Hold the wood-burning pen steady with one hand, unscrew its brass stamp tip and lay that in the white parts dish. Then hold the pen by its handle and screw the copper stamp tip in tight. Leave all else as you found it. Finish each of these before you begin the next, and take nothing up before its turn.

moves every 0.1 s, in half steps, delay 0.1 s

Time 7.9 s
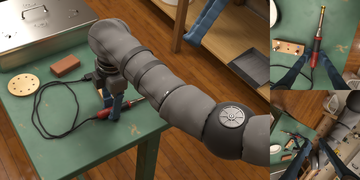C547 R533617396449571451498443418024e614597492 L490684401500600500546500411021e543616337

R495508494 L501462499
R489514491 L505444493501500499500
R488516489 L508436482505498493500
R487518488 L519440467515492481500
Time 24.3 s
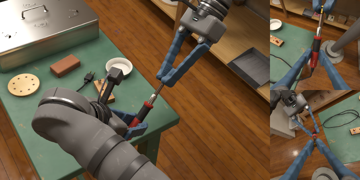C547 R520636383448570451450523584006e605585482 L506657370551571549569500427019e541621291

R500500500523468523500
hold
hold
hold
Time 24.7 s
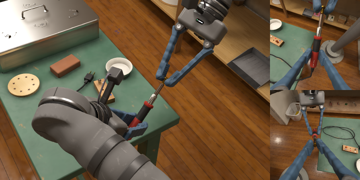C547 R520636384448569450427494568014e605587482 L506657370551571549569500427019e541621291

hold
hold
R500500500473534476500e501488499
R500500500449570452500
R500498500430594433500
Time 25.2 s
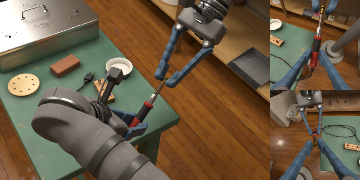C547 R520636384448569450441513580014e605585482 L506657370551571549569500427019e541621291

R501500499428598430500
R500500500426598429500
R500500500425598430500
R500500500426600429500e503476495
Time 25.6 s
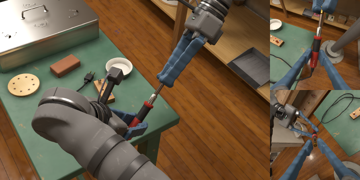C547 R520636384448569450510563577014e605583481 L506657370551571549569500427019e541621291

R500500500426600429500e503472495
R500498500426598429500e502472493
R500500500426598429500
R500500500426600429500
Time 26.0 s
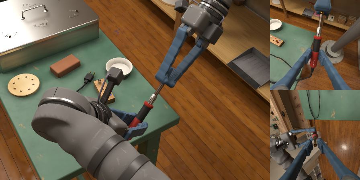C547 R520636384448569450567569527014e606579481 L506657370551571549569500427019e541621291

R500500500426600429500
R500500500426600429500
R501500501426598429500e503472492
R500500500425598430500
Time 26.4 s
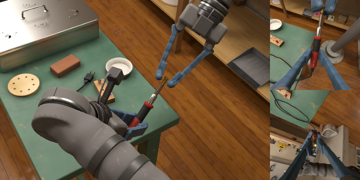C547 R520636384448570451583528452014e606575479 L506657370551571549569500427019e541621291

R500500500425600430500
R500500500426600429500
R500500500426598429500e504464483
R500498500426598429500e505462482
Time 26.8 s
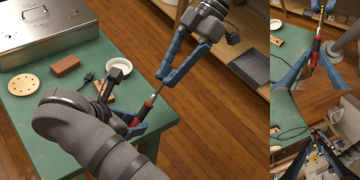C547 R520636383448570450528459413014e607568477 L506657370551571549569500427019e541621291

R501500501426598429500
R500500500426600429500
R500500500426600429500
R500500500426600429500
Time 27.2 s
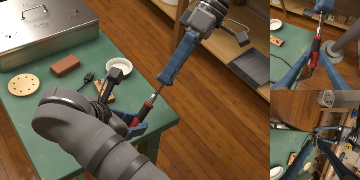C547 R520636384448570450455428447014e607561473 L506657370551571549569500427019e541621291

R500500500426598429500e508446461
R500500500428598430500e508442455
R500500500428598430500
R501500499426600429500e508444445
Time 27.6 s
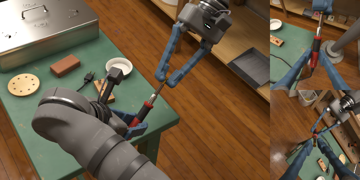C547 R520636383448570450417446510014e608554467 L506657370551571549569500427019e541621291

R501500501430594433485e507450448
R499498501453566456500
R499500501477532480500
hold
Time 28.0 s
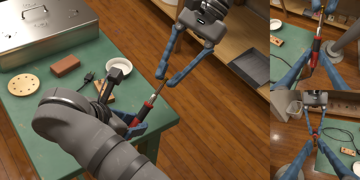C547 R520636384448569450425491566012e610545458 L506657370551571549569500427019e541621291

hold
hold
R500500500
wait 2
R500500500527466524500
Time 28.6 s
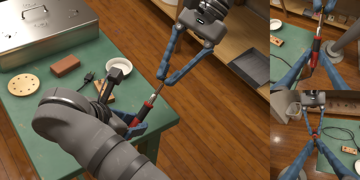C547 R520636384448569450426491566006e610545458 L506657370551571549569500427019e541621291

R500500500552430547500
R500500500570408564500
R500500500572402570500
R500500500572400570500
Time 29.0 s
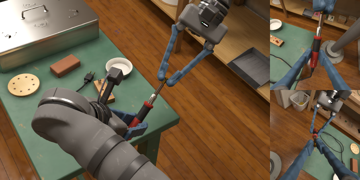C547 R520636383448570451416447514006e609549463 L506657370552570549569500427019e541621291

R500500500572400570500
R499500501572402570500e493560549
R499500501572402570500e493554541
R500500500574402571500e495550534
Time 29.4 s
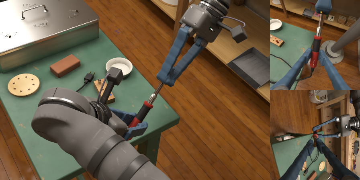C547 R520636384448570451460429442006e608559471 L506657370552570549569500428019e541621291

R500500500574400571500e494548529
R500500500574400571500
R500500500574402568500
R500500500574402568500
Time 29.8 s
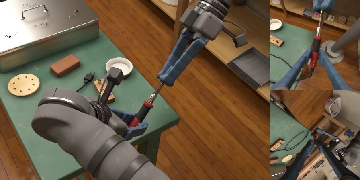C547 R520636384448569450534464413006e607567476 L506657370552570549569500427019e541621291

R500500500575402570500e496532514
R500500500574400571500e496528511
R500500500574400571500
R500500500574400571500
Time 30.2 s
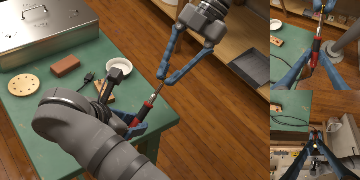C547 R520636384448570451579518442006e606572478 L506657370551570549569500427019e541621291

R501500499574402571500
R501500499575402570500
R501500499575402570500e497518505
R501500499575400570500e498518504
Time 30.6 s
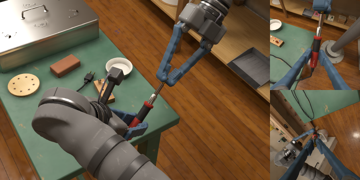C547 R520636384448570451574566513006e606577480 L506657370552571549568501427019e541621291

R500500500574400571500e500520506
R500502500574400571500e500520506
R500502500574400571500
R501500499575402570500
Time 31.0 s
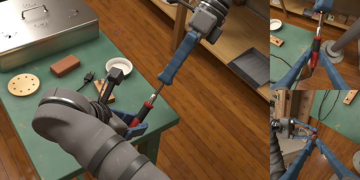C547 R520636384447569450504560580006e606581481 L506657370551571549569500427019e541621291

R501500499575402570500
R501500499575402570500
R500500500571406565510
R500500500548434545508
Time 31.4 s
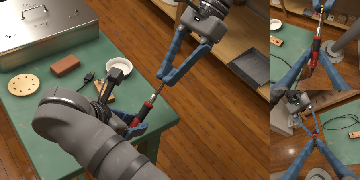C547 R520636384447569451444515581006e605584482 L506657370551571549569500427019e541621291

hold
hold
hold
hold
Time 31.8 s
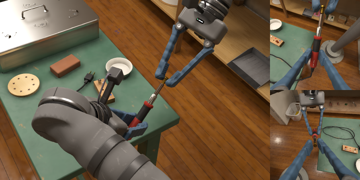C547 R520636384448569450427494568014e605586482 L506657370551571549569500427019e541621291

R500500500500500500500
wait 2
R500500500475534474500
R500500500448568450500e503482497
R500500500430592433500
R500500500428598430500
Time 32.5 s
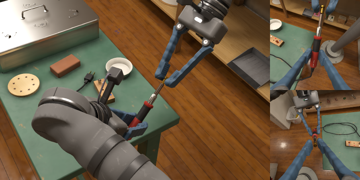C547 R520636384448569450448520583015e605584482 L506657370551571549569500427019e541621291

R500500500426600429500
R500500500426600429500
R500500500426600429500
R500500500426600429500e503476495
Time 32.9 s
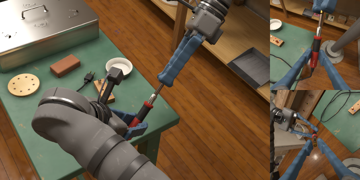C547 R520636384448569450520567572015e606581481 L506657370551571549569500427019e541621291

R500500500426600429500e503472495
R500498500426598432500e505472493
R501500501428598430500e503474492
R501500501426598429500e503474492
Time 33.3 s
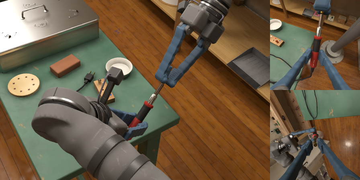C547 R520636384448569450572567517015e606577480 L506657370551571549569500427019e541621291

R500500500425600427500
R500500500426600429500
R500500500426600429500
R500500500426598429500e504468486
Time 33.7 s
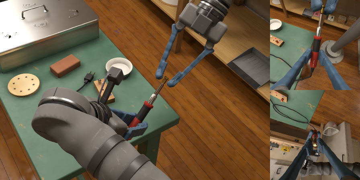C547 R520636384448570451580521444015e606572478 L506657370551571549569500427019e541621291

R500500500425598430500
R500500500425598430500
R500500500426600429500
R500500500426600429500e504456475
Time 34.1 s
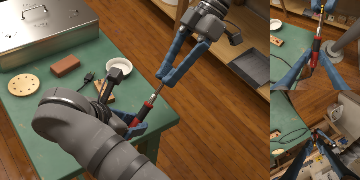C547 R520636384448569450529459413015e607566476 L506657370551571549569500427019e541621291

R500500500426598429500e505450469
R500500500426598429500e506448465
R500500500426598429500e505446461
R500500500426600429500e507446457
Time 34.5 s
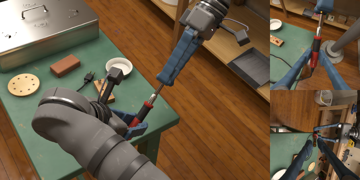C547 R520636384448570450455428447015e608558471 L506657370551571549569500427019e541621291

R500500500426600429500
R500500500428600430500
R500500500428598430500
R500500500432592435485
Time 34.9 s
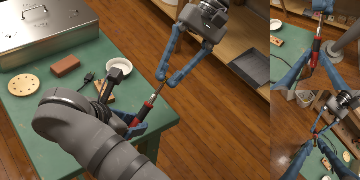C547 R520636383448570450414458530015e609547461 L506657370551571549569500427019e541621291

R501500501452564455500
R499498501477532477500
hold
R500500500
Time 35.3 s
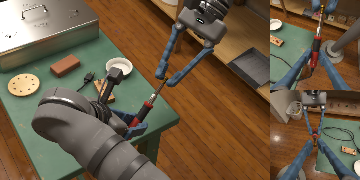C547 R520636384448569450425491566008e610545459 L506657370551571549569500427019e541621291

hold
hold
hold
R500500500525466526500
R500500500552430550500
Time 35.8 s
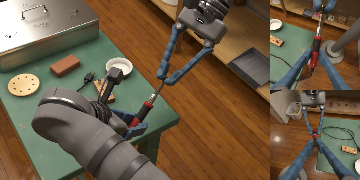C547 R520636384448570450425491565006e610545459 L506657370551570549569500427019e541621291

R500500500570406567500
R500500500572402570500
R500500500572402570500
R500500500572402570500
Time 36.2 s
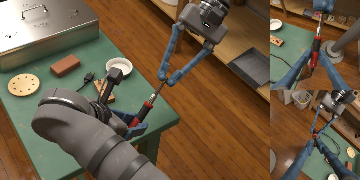C547 R520636384448570451419442504006e609551465 L506657370552570549569500427019e541621291

R500500500574402568500
R499500501572402570500e493560543
R500500500572400570500e495554537
R500500500572400570500
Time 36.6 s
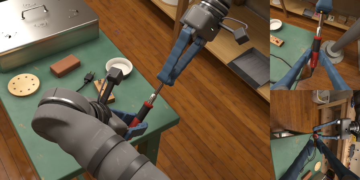C547 R520636384448570451460429442006e608559472 L506657370552570549569500427019e541621291

R500500500575400570500
R500500500575402570500
R500500500574402571500
R500500500574400571500e496530514
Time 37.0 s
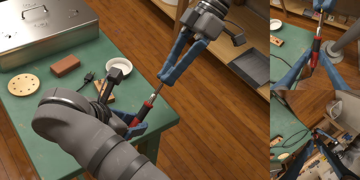C547 R520636384448570451542471414006e607570477 L506657370552570549569500427019e541621291

R500500500574400571500
R500500500575400570500
R500500500575402570500
R500500500574402571500
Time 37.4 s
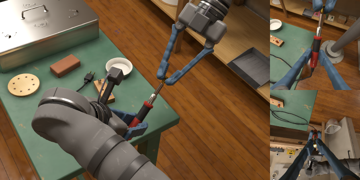C547 R520636384448570451584533458006e606575479 L506657370551570549569500427019e541621291

R501500499574402571500e498522507
R501500499574400571500e498520507
R501500499575400570500e498518504
R501500499575400570500e497520505
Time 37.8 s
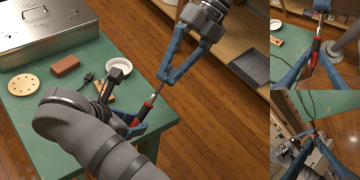C547 R520636384448569451563571532006e606579481 L506657370551571549568500427019e541621291

R500502500575402570500e498522504
R500500500572400570500e500522506
R500502500574400568500e498520504
R500500500575400570500e498518504
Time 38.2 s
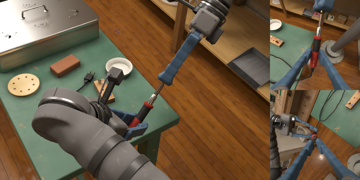C547 R520636384448569450495556583006e605583482 L506657370551571549569500427019e541621291

R501500499574402571500e498518504
R500500500570406567510e498518504
R500500500548436545508e500512503
R500500500523468523500e499506501
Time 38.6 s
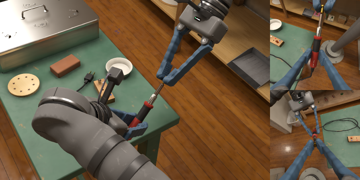C547 R520636384448570450432502574006e605586482 L506657370551571549569500427019e541621291

hold
R500500500501498501500
hold
R500500500
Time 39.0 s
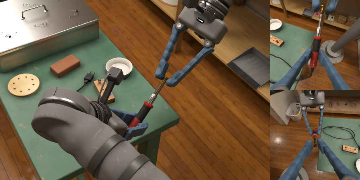C547 R520636384448569450427493568014e605586482 L506657370551571549569500427019e541621291

hold
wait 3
R500500500473534476500
R500500500448570450500
R500500500430592433500
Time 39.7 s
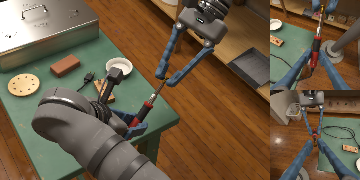C547 R520636384448569450430499572014e605586482 L506657370551571549569500427019e541621291

R500500500428598430500
R500500500426600429500e502476496
R500500500426600429500e503474495
R500500500426598429500e503474495
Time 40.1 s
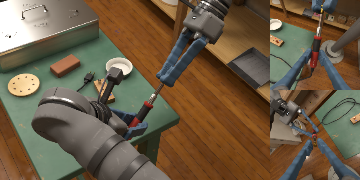C547 R520636384448569450491553584014e605583482 L506657370551571549569500427019e541621291

R500500500425598430500
R500500500426600429500
R500498500426600429500
R500500500426600429500
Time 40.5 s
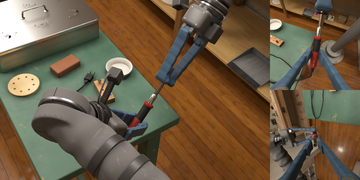C547 R520636384448569450567569527014e606578480 L506657370551571549569500427019e541621291

R500500500426600429500e503472492
R500500500426598429500e502470490
R500500500426598429500
R501500501426598429500
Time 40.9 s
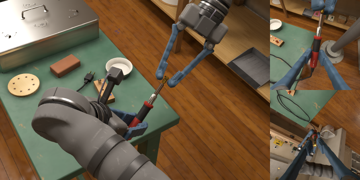C547 R520636384448570450583528452014e606573479 L506657370551571549569500427019e541621291

R500500500426600429500
R501500499426600429500
R500500500426600429500e504462483
R500500500425598430500e504458480
